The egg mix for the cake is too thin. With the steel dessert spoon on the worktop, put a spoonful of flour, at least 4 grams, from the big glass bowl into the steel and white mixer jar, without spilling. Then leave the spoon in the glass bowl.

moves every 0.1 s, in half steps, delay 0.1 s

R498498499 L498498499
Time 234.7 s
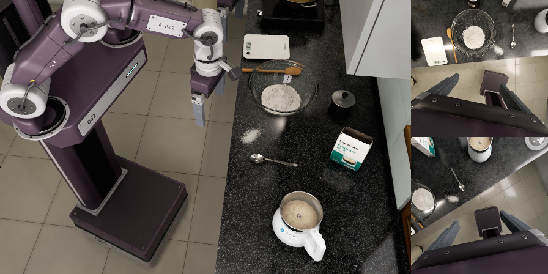C555 R493706417500600500456500410110e432620410 L509697489500600500456500410111e450605489

R498502499 L498502499
R496514499e500516500 L498514499e500516500
R496530499e498532501 L496528499e498532501
R498542499e500542500 L496540499e498542501
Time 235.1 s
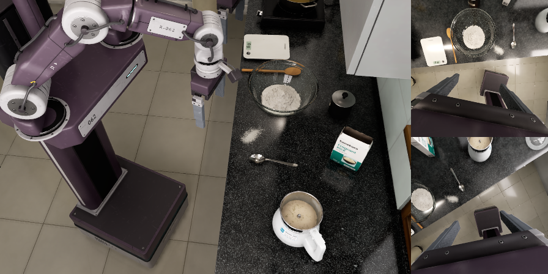C555 R493708417500600500456500410110e432622410 L509699489499600500456500410111e451606489

R498550499e502544499 L498548499e502542499
R498550499e502544499 L498550499e504542499
R496542501e500542500 L496544499e500542500
R496536501e498540501 L496538499e498542501
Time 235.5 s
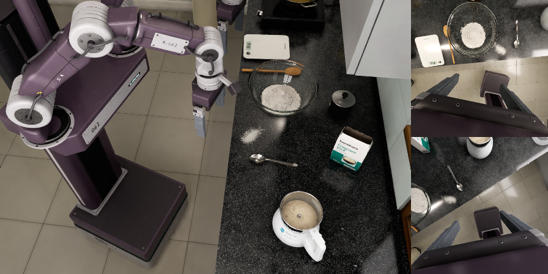C555 R494719417500600500456500410110e433631410 L509710489499600500456500410111e451615489

R496538499e500542500 L496538499e500542500
R498540499e500542500 L498538499e500542500
R498540499e500542500 L498538499e500542500
R498538499e500542500 L498538499e500542500
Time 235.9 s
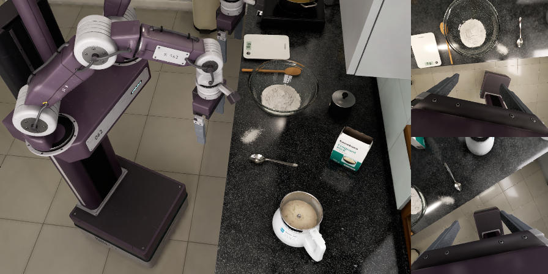C555 R493727417500600500456500410110e433640410 L509719489500600500456500410111e451624489

R498538499e500542500 L498538499e498542501
R498532499e498540501 L498532499e496540501
R496520499e498530499 L498518499e496532499
hold
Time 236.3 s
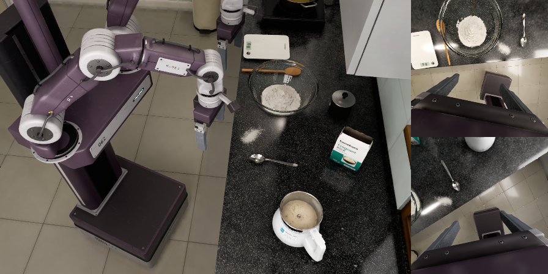C555 R493735417500600500456500410110e432649410 L509727489499600500456500410111e451633489

hold
L496500499
hold
hold
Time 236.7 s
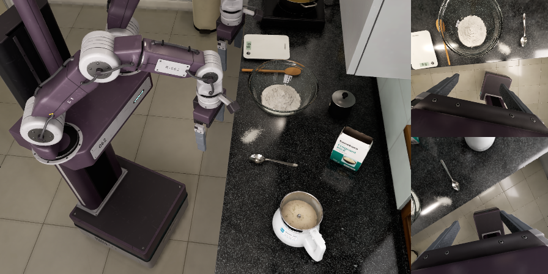C555 R493735417500600500456500410110e432650410 L509727489500600500456500410111e450635489

R492498492 L505504488499498498497
R480494480 L513512472499496496488
R465490462 L527522445499492496500
R451486447 L537532424498490494486
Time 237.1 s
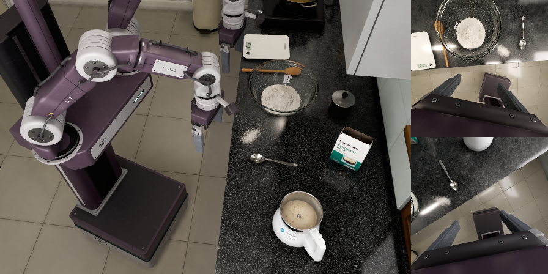C555 R491735414500600500456500410110e431649409 L512729485501600500458500409099e452635488

R441484435 L544540411496490493500
R436484430 L547544406496490493488
R433482429 L549544404496488493500
R433482429 L549544404495488491488
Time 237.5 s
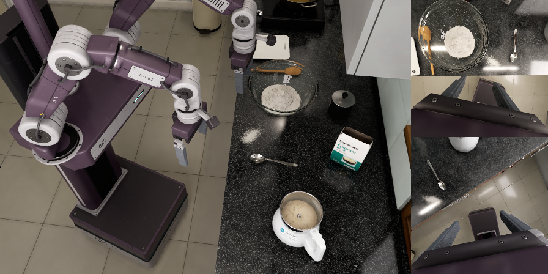C555 R479732401500600500456501410110e421641404 L521738466505600499465500406074e461641481

R433482429 L549548406495490491500
R433482429 L549550406497490490487
R433482429 L550552408497488490500
R433482429 L550554408495488491491
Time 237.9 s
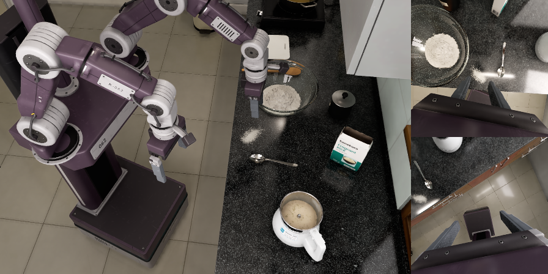C555 R465728386501600501456501410110e409635399 L532748446510599498473501404049e471651471

R433482429 L548558410495490491500
R433482429 L546562415497490490497
R437484434 L542566425498492492500
R445486442 L535568437497494495500
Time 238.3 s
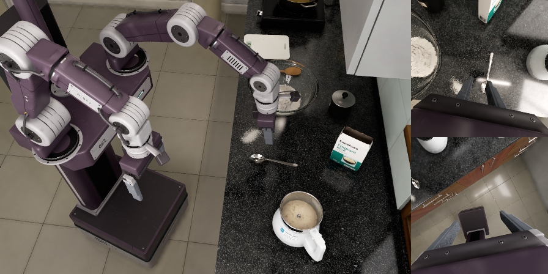C555 R451725371501600501456501410110e399632397 L542761428515599498481501402037e479668459

R459490457 L523556461
R474492474 L512540482
R487494489 L503520495
L500506500499500498500
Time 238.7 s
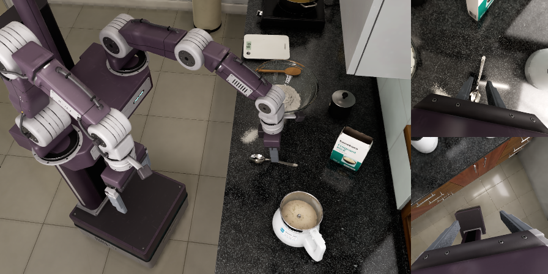C555 R444723363500600500456501410110e395631396 L546772420516599497483500401037e482684454

hold
R498500501
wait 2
L499496502
hold
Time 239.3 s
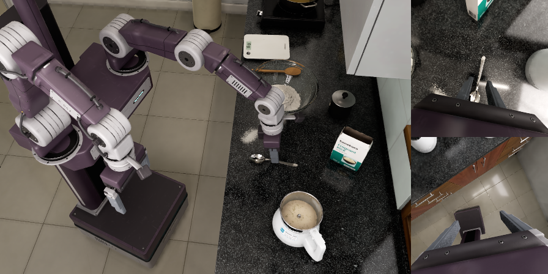C555 R444723363500600500456500410110e395631396 L546773420517599497483500401037e482685453

R496498501 L497496503
hold
hold
hold
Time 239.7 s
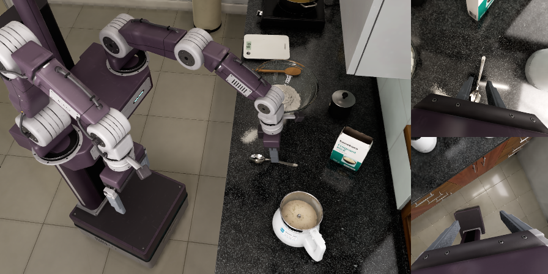C555 R444723363500600500456500410110e395631396 L546772421517599497483500401037e482684454

L500510500500500500496
L500524500500500500493
R501498502 L502532499
L502536499
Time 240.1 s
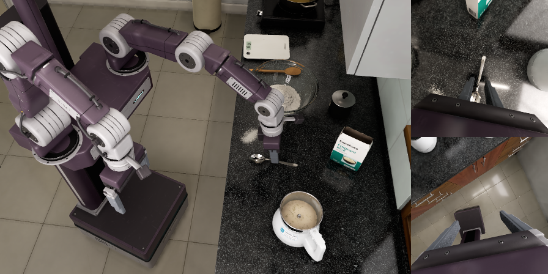C555 R444723363500600500456500410110e395631396 L546776420517599497483500401030e483686453

L500532500
L501524502
L499514502
L498506501
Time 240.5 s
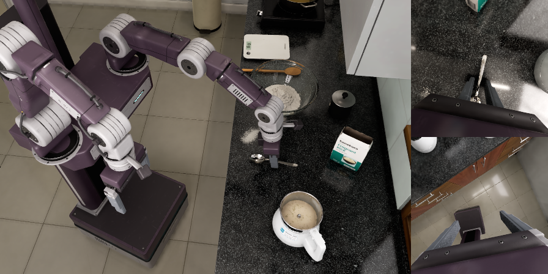C555 R444723363500600500456500410110e395631396 L546782420517599497483500401030e484692453

L498502501
hold
hold
L498498501500502500471
hold
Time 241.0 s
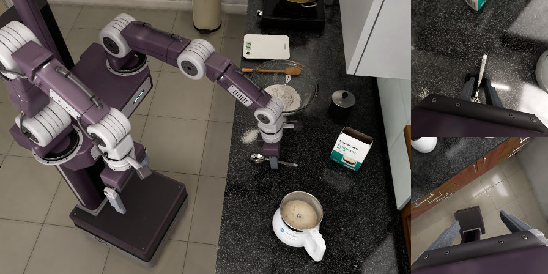C555 R444723363500600500456500410110e395631396 L546783420517599497483500401030e484693453

hold
hold
hold
hold
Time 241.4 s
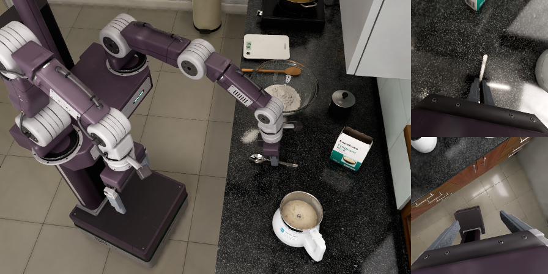C555 R444723363500600500456500410110e395631396 L546783420517599497482500402006e484693453

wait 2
L495492503500494500500
L493486504500486500500
L486480504500476500500
L482478503500468500500
L480480503500464500500
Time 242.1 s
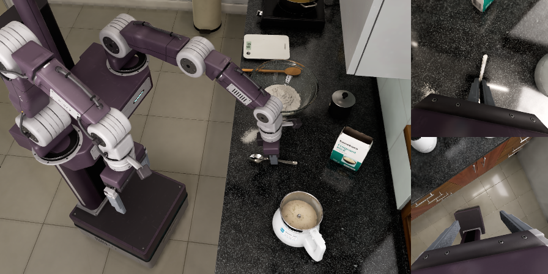C555 R444723363500600500456500410110e395631396 L545781421517599499492500400006e483690452

L481484505500462500500
L480490503500462500500
L478496504500464500500
L480498503500464500500
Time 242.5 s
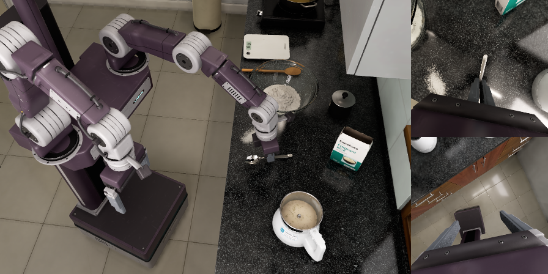C555 R444723363500600500456500410110e395631396 L541778421517598503519500402006e481685451

L481498505500464500500
L478498504501464502500
L478498504501464502500
L480498503500462500500
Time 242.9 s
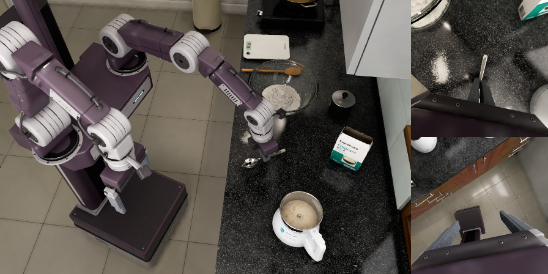C555 R444723363500600500456500410110e395631396 L537778422515599508545500411006e480683449

L480500503500462500500
L480502503500464500500
L480506503500464500500
L478510504500464500500
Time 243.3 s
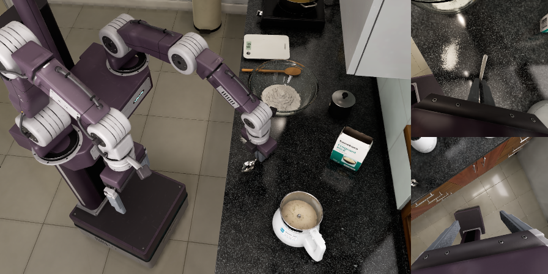C555 R444723363500600500456500410110e395631396 L534778422513599512565500424006e479683448

L480512503500464500500
L482514503500468500500
L484512502500474500500
L490508503500484500500
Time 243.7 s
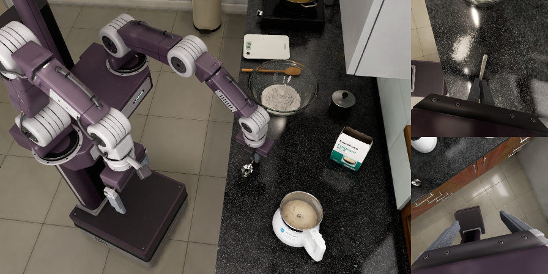C555 R444723363500600500456500410110e395631396 L530781423509598515584501446006e478685447

L494506502500492500500
hold
hold
L499498502
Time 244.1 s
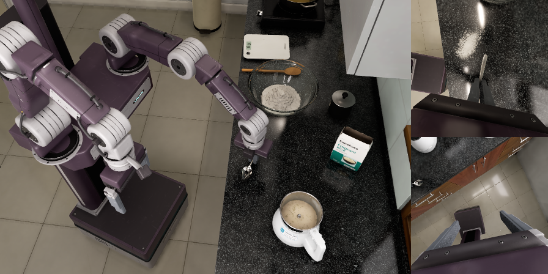C555 R444723363500600500456500410110e395631396 L528783423508598516588501453006e478686446

hold
L499498502498500501522
hold
hold
hold
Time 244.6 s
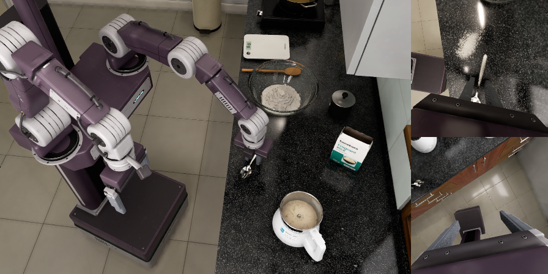C555 R444723363500600500456500410110e395631396 L528783423507599515588501453028e478686447

hold
L501498502494500502500
L499498502487500506500
L498496501478500512500
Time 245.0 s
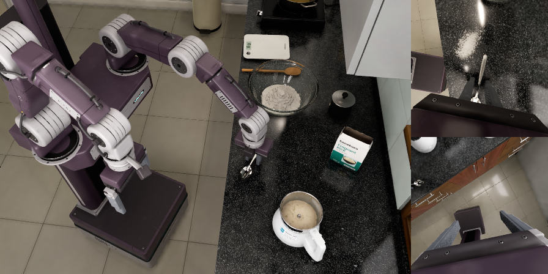C555 R444723363500600500456500410110e395631396 L528783423506599512588500453028e479685447

L498492501473500516500
L498490501469500517500
L498490501469500515500
L498490501469500515500
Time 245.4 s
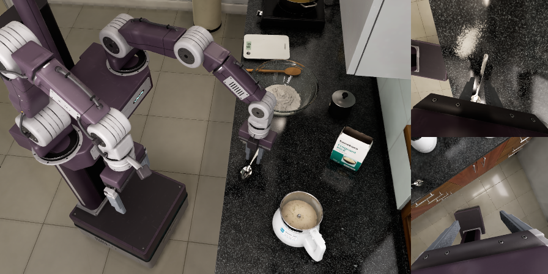C555 R444723363500600500456500410110e395631396 L528781423495600493588501453028e482683454

L498492501469500517500
L498494501469500517500
L500496500467500517500
L498496501467500517500
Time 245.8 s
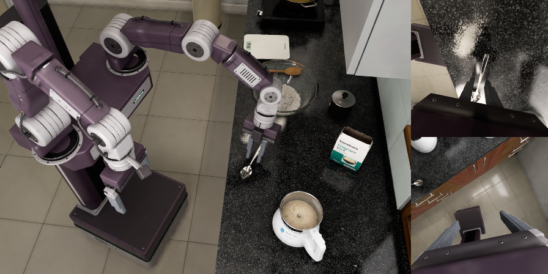C555 R444723363500600500456500410110e395631396 L528780423485595474588501453028e487684462

L498496501469500515500
L498496501476498513500
L498496501482498509500
hold
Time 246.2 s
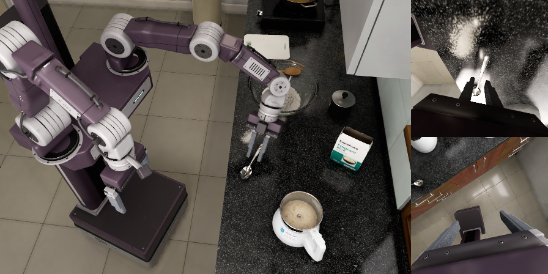C555 R444723363500600500456500410110e395631396 L528780423475585453589501453028e491692469

hold
hold
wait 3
L498498499
hold
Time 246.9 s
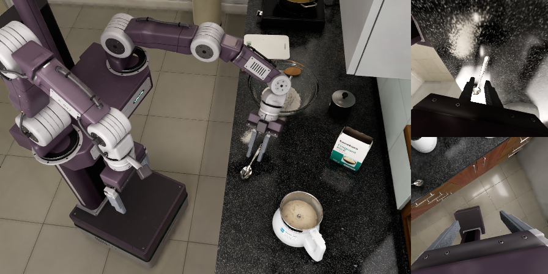C555 R444723363500600500456500410110e395631396 L528780423474583451589500454028e491693471

hold
hold
L499504502
L499510504
L499510504
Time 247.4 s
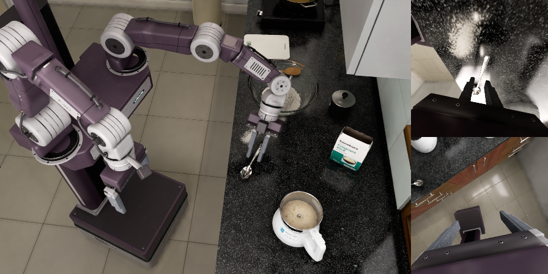C555 R444723363500600500456500410110e395631396 L528780422474583451589500454028e491694471

L499506502
hold
hold
L498498501500500500472
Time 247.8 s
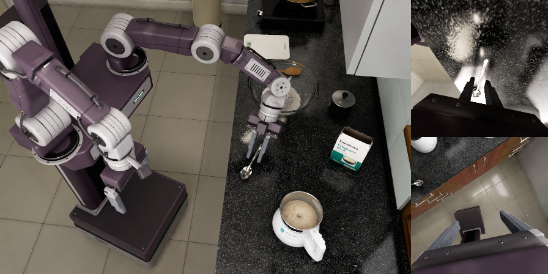C555 R444723363500600500456500410110e395631396 L528782423474583451589500454028e492695471

hold
hold
hold
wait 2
L498488501
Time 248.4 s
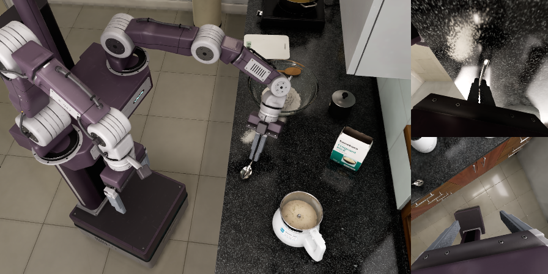C555 R444723363500600500456500410110e395631396 L528782423474583451589500454007e492695471

L497476503502498499500
L498456507503494497500
L502436514505492497500
L507424527507488496500
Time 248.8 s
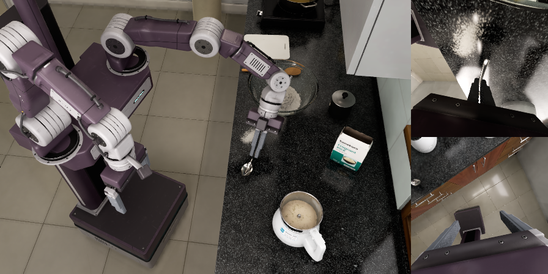C555 R444723363500600500456500410110e395631396 L529775424477584451590500456007e491689471

L511422541509486495500
L515426556512486492500
L518432568515486494500
L521440577515484494500
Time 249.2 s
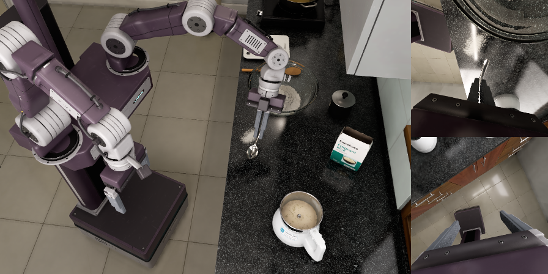C555 R444723363500600500456500410110e395631396 L532760433486589456594498466007e487672475

L525446586515484494500
L527454594515484494500
L528460598515486496500
L527466600515486496500
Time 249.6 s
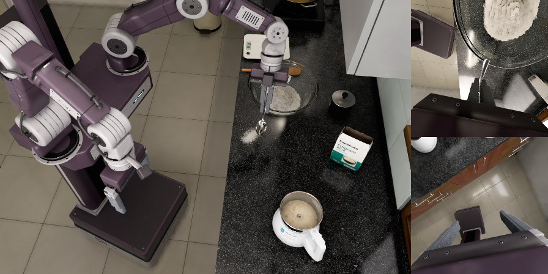C555 R444723363500600500456500410110e395631396 L537749452494593464597497477007e483662482

L528470602515486496500
L528478604515486496500
L528482604515484496500
L528486604514484496500
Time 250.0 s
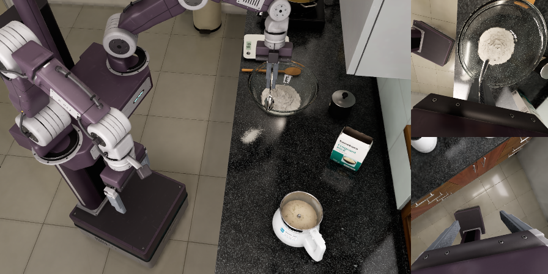C555 R444723363500600500456500410110e395631396 L544743474500597474599496487007e482661489

L526490605514486496500
L526494603514486496500
L524496597512486499500
L521498592512486499500
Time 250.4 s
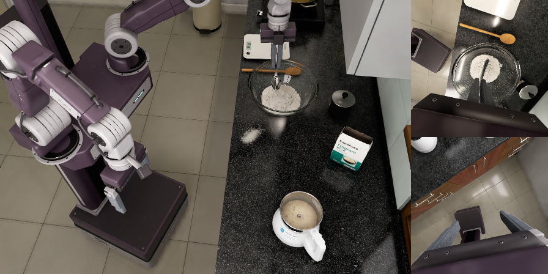C555 R444723363500600500456500410110e395631396 L550741496505598483600495497007e484664497

L518502582510486497500
L512502561508490498500
L506500538506494498500
L502498516
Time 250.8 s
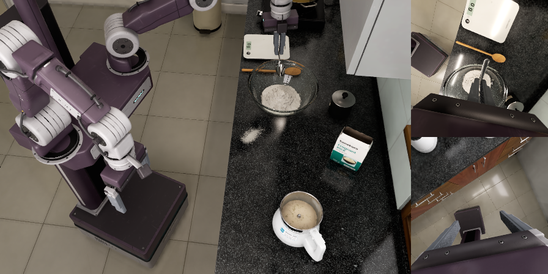C555 R444723363500600500456500410110e395631396 L554742511507599490600494505007e487673504

hold
hold
hold
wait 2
L498496499
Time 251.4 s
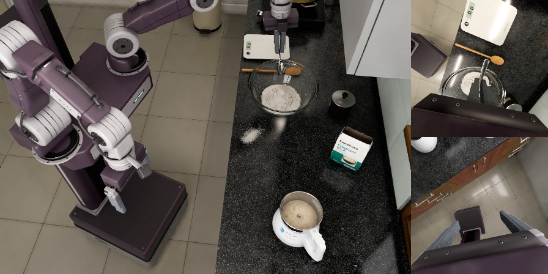C555 R444723363500600500456500410110e395631396 L554742512507599490600494506007e487674504

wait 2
L497502497504500501500
L498508494511498503500
L497516490520496505500
L496526486528496505500
